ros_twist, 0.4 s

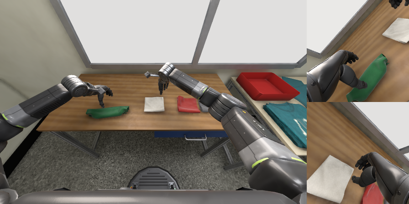R 610 -53 946, -12 0 -99, 99 0 -12, 30, tips 15 24 125, 21 70 125, 4 69 125, -13 70 122, -28 72 110. L 502 290 970, 0 0 -100, -98 21 0, 83, tips 15 2 125, 21 -96 126, 4 -95 125, -12 -96 122, -28 -97 106. Base. Head 0 49. Camera 74 2 1445, 65 0 -76, 0 -100 0

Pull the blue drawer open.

right_twist: {linear: {x: -0.060, y: -0.109, z: 0.009}, angular: {x: -0.01, y: -0.24, z: -0.01}}
right_gripper: {position: 0.030}
right_thumb: {thumb_x: 0.000, thumb_y: 0.000, thumb_z: 0.000}
right_index: {index_x: 0.000, index_y: 0.000, index_z: 0.000}
right_middle: {middle_x: 0.000, middle_y: 0.000, middle_z: 0.000}
right_ring: {ring_x: 0.000, ring_y: 0.000, ring_z: 0.000}
right_little: {little_x: 0.000, little_y: 0.000, little_z: 0.000}
left_twist: {linear: {x: -0.001, y: -0.001, z: 0.000}, angular: {x: 0.00, y: 0.00, z: 0.00}}
left_gripper: {position: 0.083}
left_thumb: {thumb_x: 0.000, thumb_y: 0.000, thumb_z: 0.000}
left_index: {index_x: 0.000, index_y: 0.000, index_z: 0.000}
left_middle: {middle_x: 0.000, middle_y: 0.000, middle_z: 0.000}
left_ring: {ring_x: 0.000, ring_y: 0.000, ring_z: 0.000}
left_little: {little_x: 0.000, little_y: 0.000, little_z: 0.000}
cmd_vel: {linear: {x: 0.000, y: 0.000}, angular: {z: 0.000}}
head: {pan: 0.00, tilt: 0.00}
